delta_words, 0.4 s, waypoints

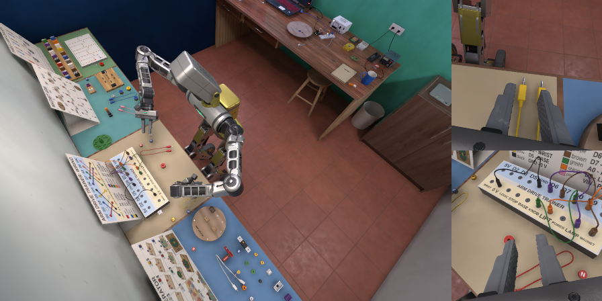R -367 1012 638, -6 67 -74, -100 0 8, 24. L -49 1170 379, 56 74 37, 55 1 -84, 28. Base. Camera 1245, 7 88 47, 100 -8 0

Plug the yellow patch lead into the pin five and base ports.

R right 0 tipaway 0 L right 4 down 19 away 4 ccw 2 close 9 B500500500
